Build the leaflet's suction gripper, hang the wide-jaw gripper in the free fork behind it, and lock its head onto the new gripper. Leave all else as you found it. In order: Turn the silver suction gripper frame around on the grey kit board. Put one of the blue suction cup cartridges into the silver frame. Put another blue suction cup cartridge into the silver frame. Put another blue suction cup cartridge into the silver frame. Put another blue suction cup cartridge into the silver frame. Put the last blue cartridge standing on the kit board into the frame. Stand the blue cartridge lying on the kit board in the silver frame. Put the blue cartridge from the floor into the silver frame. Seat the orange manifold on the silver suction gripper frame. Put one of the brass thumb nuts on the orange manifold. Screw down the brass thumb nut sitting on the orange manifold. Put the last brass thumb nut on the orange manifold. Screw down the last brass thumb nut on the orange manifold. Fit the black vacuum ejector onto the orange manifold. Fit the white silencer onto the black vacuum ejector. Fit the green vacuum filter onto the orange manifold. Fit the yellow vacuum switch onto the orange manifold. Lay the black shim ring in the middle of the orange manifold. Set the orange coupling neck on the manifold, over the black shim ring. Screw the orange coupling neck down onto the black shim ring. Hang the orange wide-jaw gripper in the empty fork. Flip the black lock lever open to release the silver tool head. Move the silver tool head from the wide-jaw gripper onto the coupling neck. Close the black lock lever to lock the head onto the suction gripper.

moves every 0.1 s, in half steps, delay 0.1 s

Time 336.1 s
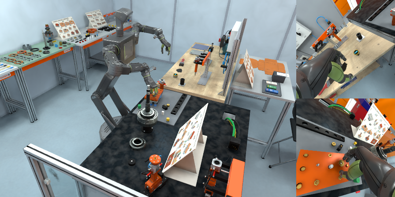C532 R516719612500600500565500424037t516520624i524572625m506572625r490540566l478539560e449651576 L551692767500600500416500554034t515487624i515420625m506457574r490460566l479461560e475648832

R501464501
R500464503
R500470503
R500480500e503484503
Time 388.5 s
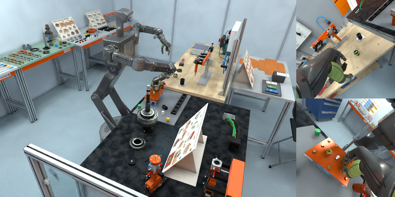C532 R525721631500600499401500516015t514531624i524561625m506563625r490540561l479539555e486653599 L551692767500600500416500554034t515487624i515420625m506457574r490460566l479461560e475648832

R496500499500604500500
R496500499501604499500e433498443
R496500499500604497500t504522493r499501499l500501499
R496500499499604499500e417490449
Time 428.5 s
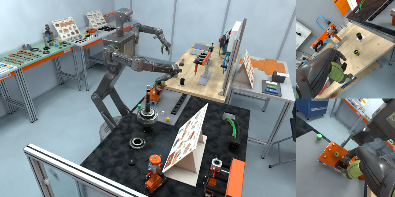C532 R530716621499600495406501535024t515527624i523567626m507567625r490541564l478540557e486653599 L551692767500600500416500554034t515487624i515420625m506457574r490460566l479461560e475648832

R497486500r500500502l500500502
R497492500r500499501
Rr500499501
Rt500504500i500494500m500495500l501499501
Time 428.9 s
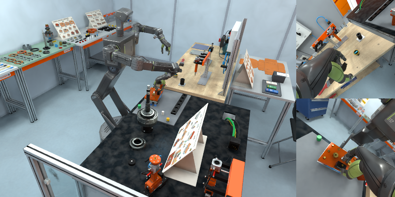C532 R530714621499600495406501535024t515527624i523567626m507567625r490541566l478540559e485651598 L551692767500600500416500554034t515487624i515420625m506457574r490460566l479461560e475648832

hold
Rt500504500i500494500m500495500
Rt500504500i500495500m500495500
Rm500495500
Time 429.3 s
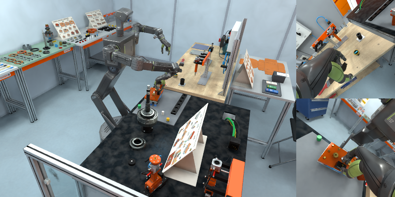C532 R530714621499600496406501535014t515531624i523560626m507561625r490540566l479539560e485651598 L551692767500600500416500554034t515487624i515420625m506457574r490460566l479461560e475648832

Rt500504501
Rt500501499i500498499m500499499
Rt500507498i500496498m499496498r500500499l500501499
Rt500501500i501500500m499500500r499500500l500501500
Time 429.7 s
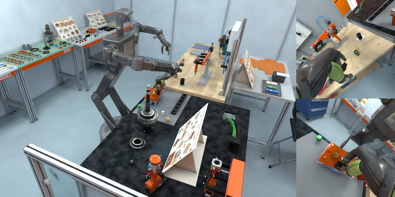C532 R530714621499600496406501535007t515535624i523557625m507557625r490540566l479539560e485651598 L551692767500600500416500554034t515487624i515420625m506457574r490460566l479461560e475648832

Ri500502501m500501501r499500500
Ri500502501r500500501l500500501
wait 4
R496498499r500500499
hold
R497498497
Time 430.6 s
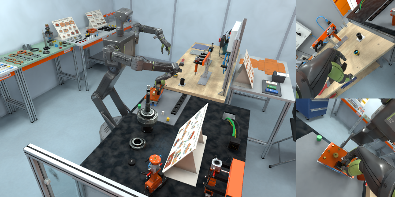C532 R530714621499600496406501535006t515536625i524557626m506557625r490540567l478539560e485651598 L551692767500600500416500554034t515487624i515420625m506457574r490460566l479461560e475648832

hold
hold
R497502500
R497508500e506496506
R496510499e503498503
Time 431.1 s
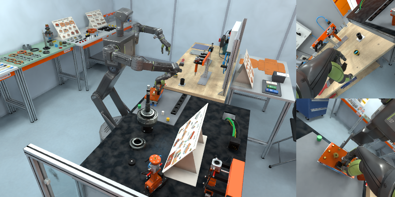C532 R530714620499600496406501535006t515536625i524557626m506557625r490540566l478539560e485652598 L551692767500600500416500554034t515487624i515420625m506457574r490460566l479461560e475648832

R497510497
R497512497
R499516496t500501500
R499518496
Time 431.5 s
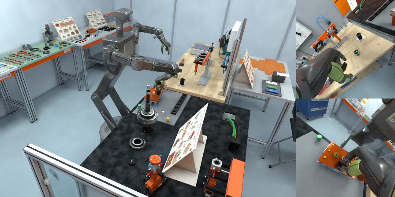C532 R530715621499600496406501535006t515535625i524557626m506556624r490540566l478539560e486651599 L551692767500600500416500554034t515487624i515420625m506457574r490460566l479461560e475648832

R499520496m500502502
R499522496
R500522494t500501499
Rt500502499i500501500m500503503
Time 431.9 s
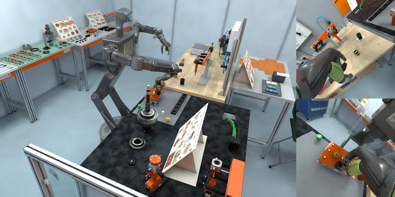C532 R529716621499600496406501535006t515536625i524557625m506556624r490540566l478539560e486652599 L550692767500600500416500554034t515487624i515420625m506457574r490460566l479461560e475648832

hold
R500522494m501504503
hold
Rm501505504
hold
Rt500505499i500499500m500501502l500500499
Rt501511497i499496499m500498500r500500497l500500497
Rt502517494i498493497m499495498l501500497
R500514494t502515494r500500497
R499506496497500500500t502513495i499494498m500497499r500500497l501501498
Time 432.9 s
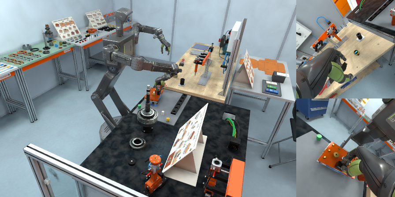C532 R529716621500600496406501535004t515537624i524557625m506556624r490540564l478539558e486652599 L550692767500600500416500554034t515487624i515420625m506457574r490460566l479461560e475648832

R497498497499500501500t502512496i499493498l501500498
R496490499t502514496i499492498m500499500r500500497l500500498
R496490499t502513496i499491497r500500497l500500498
R496488496500504497500t501509497i499493498m500499500r500500498
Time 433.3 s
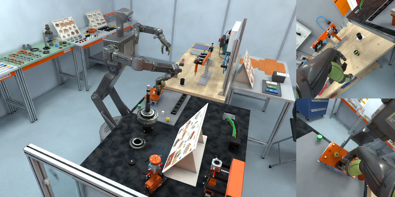C532 R530716620498600495406500535001t515539623i523558626m506551622r490540561l479540555e486652599 L551692767500600500416500554034t515487624i515420625m506457574r490460566l479461560e475648832

R497484477501522499500t500501499i500501500m500501500r500500501l501500500
R501480455501542499500t500496501i500507502m500502500l500500502
R505486434501560499500t500487501i501514501m500511501r500500502e476498476
R507494421501568499500t500484501i501514501m501516502r500500502l500499503
